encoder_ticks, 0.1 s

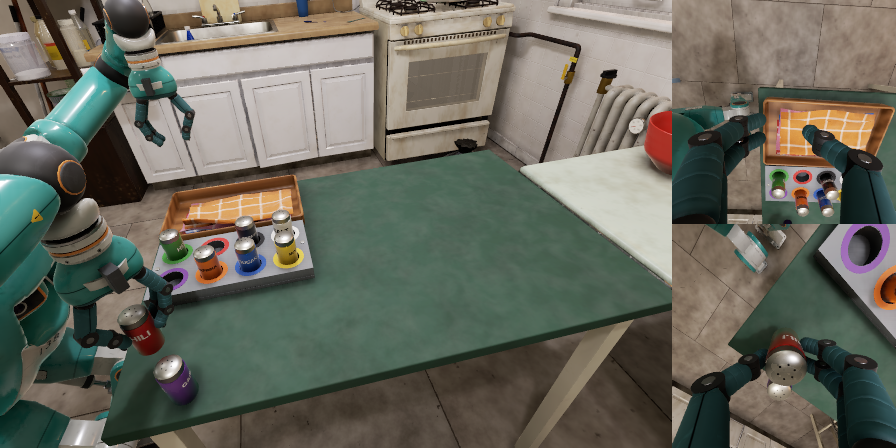R joints 147 85 -79 130 120 -94 33, 387 -184 94, -1 0 -100, 71 71 0, 30, tips 0 -23 145, 12 25 146, -12 22 146. L joints 146 98 -65 120 -53 113 64, 382 282 179, 0 0 -100, 100 1 0, 40, tips 0 29 145, 12 -28 147, -12 -28 146. Torso joints 221. Base. Camera 621 -524 480, 12 78 -61, 98 -20 -6
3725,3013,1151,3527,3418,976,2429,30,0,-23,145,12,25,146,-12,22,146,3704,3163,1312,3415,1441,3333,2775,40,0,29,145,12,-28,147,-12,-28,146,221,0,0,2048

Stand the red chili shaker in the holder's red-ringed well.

3748,2998,1170,3492,3447,943,2428,15,0,-11,141,12,14,143,-12,13,144,3704,3163,1312,3415,1441,3333,2774,40,0,29,146,12,-28,147,-12,-28,147,221,0,0,2048
